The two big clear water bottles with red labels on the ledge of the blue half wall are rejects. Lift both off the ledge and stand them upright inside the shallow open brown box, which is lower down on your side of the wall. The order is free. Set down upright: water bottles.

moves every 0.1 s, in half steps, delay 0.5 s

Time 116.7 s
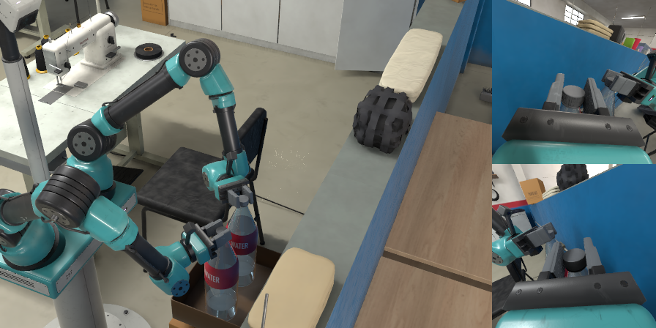C538 R491788545583483553554501416033 L504785572544475414411500454033

R500506500 L500506500
R500506500 L500506500
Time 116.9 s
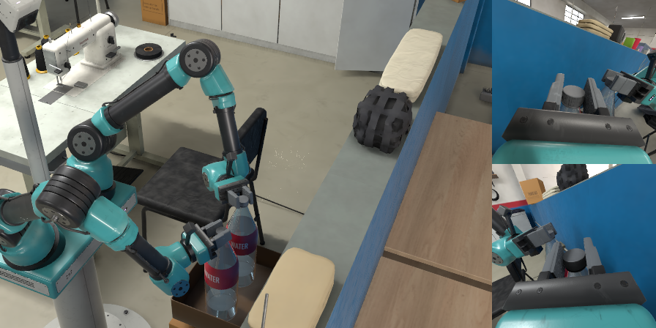C538 R491788545583483553554501416033 L504786572544475414411500454033

R500506500 L500506500
R500498500 L500496500
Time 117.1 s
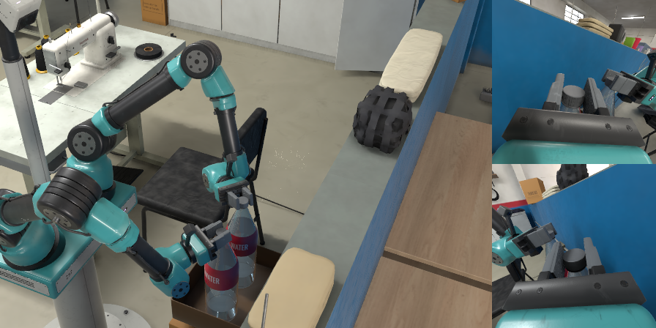C538 R491789545583483553554501416033 L504787572544475414411500454033

hold
hold
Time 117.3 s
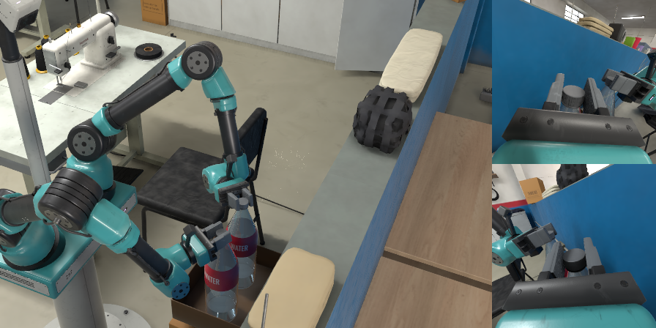C538 R491790545583483553554501416033 L504788572544475414411500454033

hold
hold
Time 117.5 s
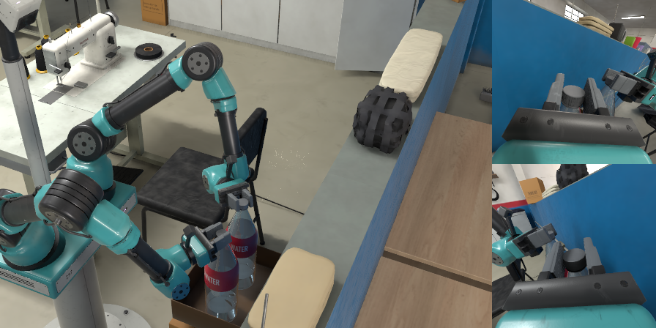C538 R491790545583483553554501416033 L504788572544474414411500454033

hold
R500500500 L500500500
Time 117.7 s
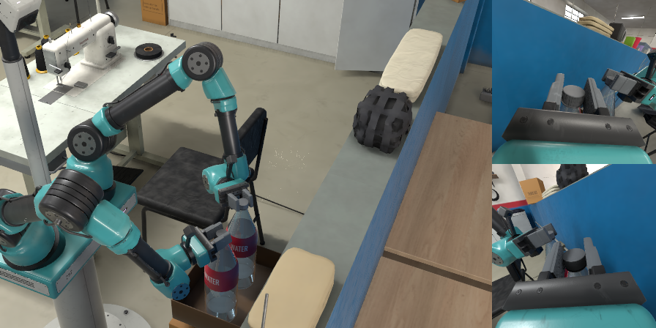C538 R491790545583483553554501416033 L504788572544475414411500454033

R500504500498500499521 L500504500500500500521
hold
hold
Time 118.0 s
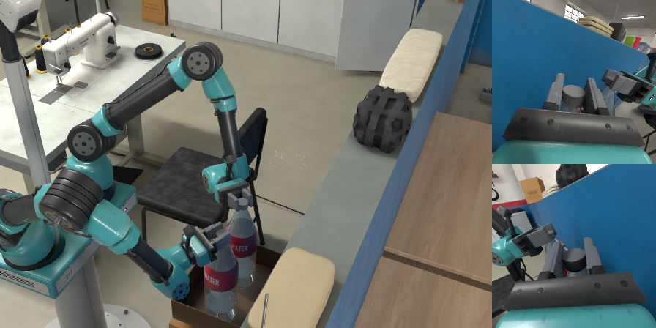C538 R491790545583483553554501416033 L504788572544475414411500454033

hold
hold
hold
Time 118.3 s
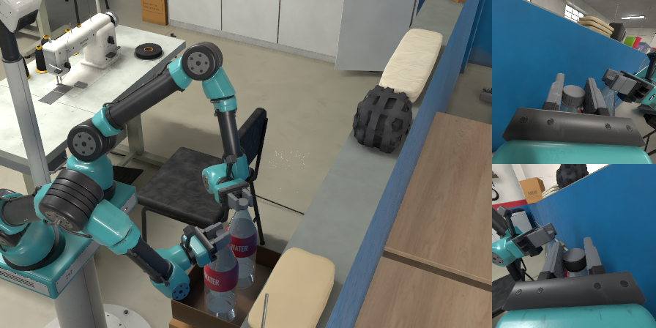C538 R491790545583483553554501416033 L504788572544475414411500454035

R498498499500500500540 L499498502500500500540
R488488493 L493488512
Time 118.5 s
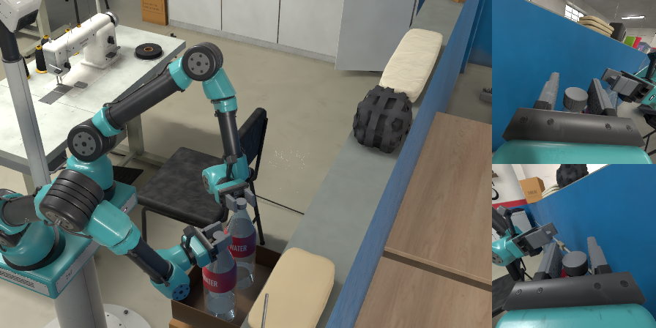C538 R491791545583483553554500416048 L504788572544475414411500454053

R474472485 L488472526
R461454475 L481454541
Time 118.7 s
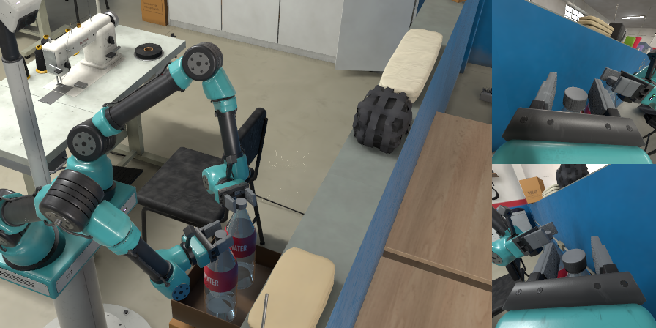C538 R491791545583483553554500416054 L504788572544475414411500454054

R452438471 L474438551
R449432471 L473432552
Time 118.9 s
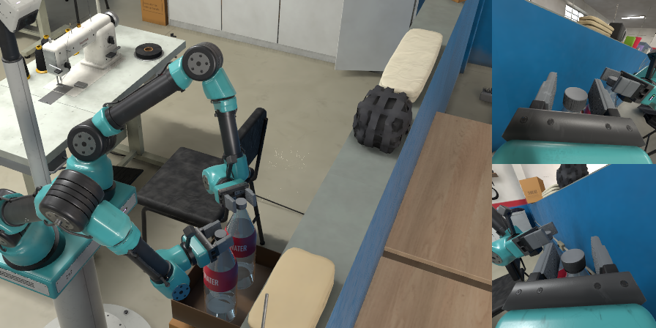C538 R491791545583483553554500416054 L504788572544475414411500454056

R453436472 L477434548
R466450479 L483450535
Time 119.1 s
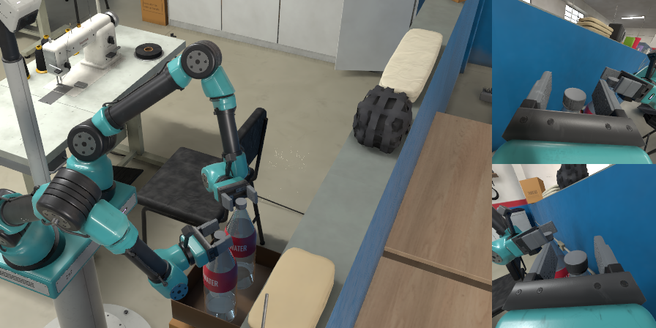C538 R489789544583483553554500416068 L503787574544475414411500454074

R477466488 L488466523
R492484494 L494484511
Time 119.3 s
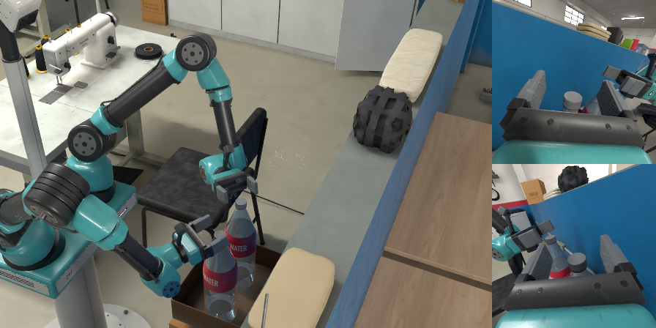C538 R485783541583483553554500416086 L501781579544475414411500454092

hold
hold
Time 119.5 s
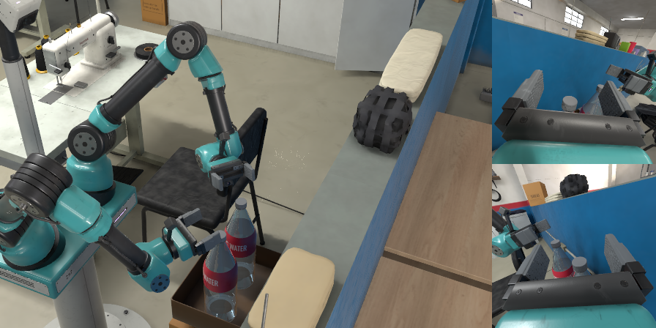C538 R479776538583483553554500416094 L498774585544475414411500454094

R500500500
hold
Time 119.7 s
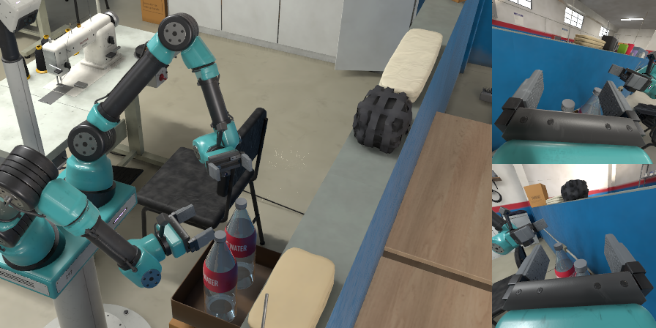C538 R476771536583483553554500416094 L496769588544475414411500454094

hold
hold
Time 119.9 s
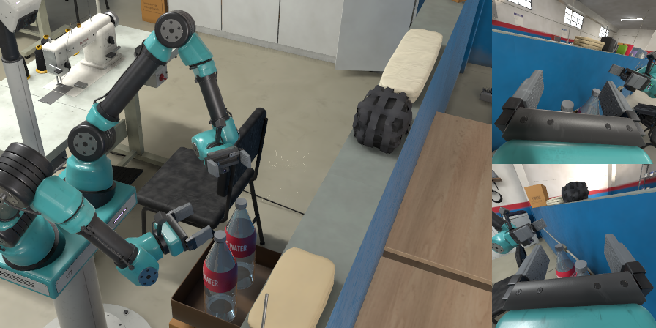C538 R475770535583483553554500416094 L495767589544475414411500454094

hold
hold
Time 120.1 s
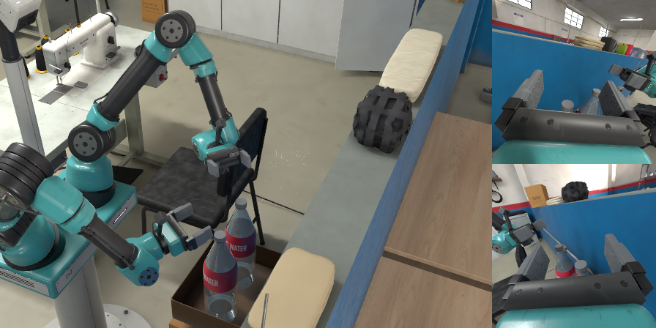C538 R475770535583483553554500416094 L495767589544475414411500454094

hold
hold
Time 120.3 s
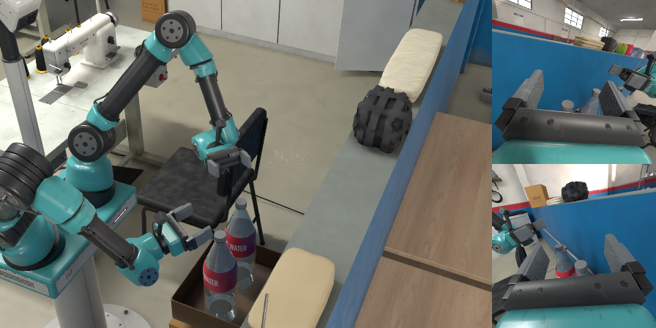C538 R475770535583483553554500416094 L495767589544475414411500454094

hold
hold
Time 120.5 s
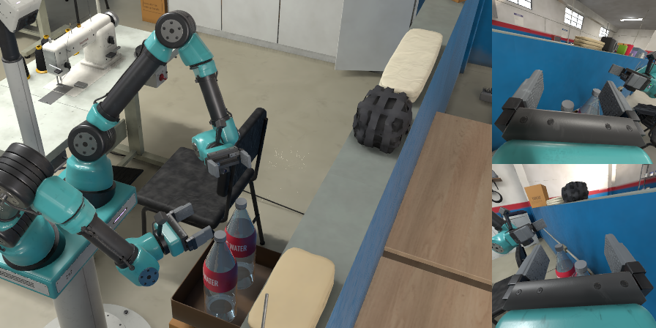C538 R475770535583483553554500416094 L495767589544475414411500454094

hold
hold
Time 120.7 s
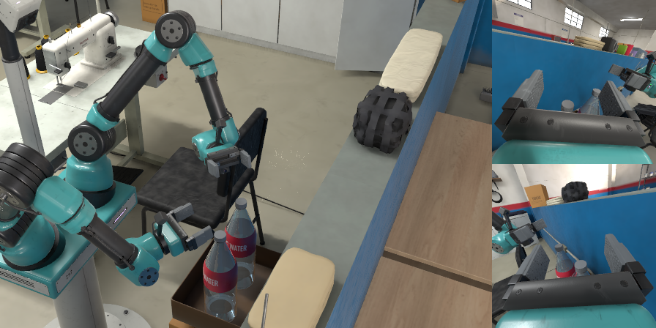C538 R475770535583483553554500416094 L495767589544475414411500454094

done
